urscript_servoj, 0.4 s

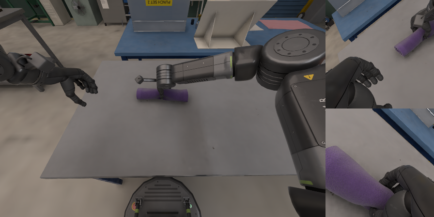R joints 110 11 -118 89 63 -59 90, 577 6 24, 0 0 -100, 100 2 0, 32, tips 15 25 124, 21 70 125, 4 72 125, -12 67 122, -28 69 109. L joints 128 78 -103 127 89 -68 44, 418 264 179, -8 -15 -99, -98 19 5, 48, tips 15 -15 124, 21 -78 126, 4 -79 125, -12 -79 122, -28 -81 109. Torso joints 207. Base. Head 0 46. Camera 137 2 483, 60 0 -80, 0 -100 0
servoj([1.9163, 0.1941, -2.0563, 1.5491, 1.0943, -1.0311, 1.5773]) # right
rq_move(170) # right
set_thumb([0.015, 0.025, 0.124]) # right
set_index([0.021, 0.070, 0.125]) # right
set_middle([0.004, 0.072, 0.125]) # right
set_ring([-0.012, 0.067, 0.122]) # right
set_little([-0.028, 0.069, 0.109]) # right
servoj([2.2282, 1.3646, -1.8002, 2.2219, 1.5529, -1.1820, 0.7671]) # left
rq_move(127) # left
set_thumb([0.015, -0.015, 0.124]) # left
set_index([0.021, -0.078, 0.126]) # left
set_middle([0.004, -0.079, 0.125]) # left
set_ring([-0.012, -0.079, 0.122]) # left
set_little([-0.028, -0.081, 0.109]) # left
set_torso([0.207])
set_base([0.000, 0.000, 0.0000])
set_head([-0.0010, 0.7985])

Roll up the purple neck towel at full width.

servoj([1.9310, 0.1999, -2.0448, 1.5557, 1.1108, -1.0419, 1.5643]) # right
rq_move(172) # right
set_thumb([0.015, 0.024, 0.125]) # right
set_index([0.021, 0.069, 0.125]) # right
set_ring([-0.012, 0.066, 0.122]) # right
set_little([-0.027, 0.069, 0.109]) # right
set_middle([0.004, -0.078, 0.125]) # left
set_little([-0.027, -0.081, 0.109]) # left
